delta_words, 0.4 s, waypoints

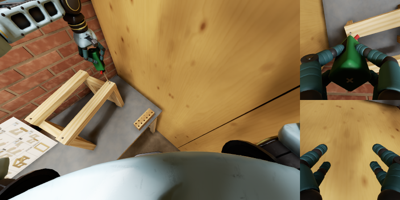R 9 38 328, 23 90 38, -85 -1 53, 78, tips 19 -47 131, 19 47 131, -19 47 131, -19 -47 131. L -268 339 445, 0 100 3, -67 2 -74, 16, tips 21 15 128, 19 -17 129, -19 -16 129, -19 17 129. Base. Camera 1596, 0 86 51, 100 0 0

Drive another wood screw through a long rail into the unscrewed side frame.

R left 1 away 1 close 1t500500500i500500500m500500500r500500500 L left 2 down 5 away 4 tipaway 0 close 15t498465476i500549453m500549453r500450453 B500500500
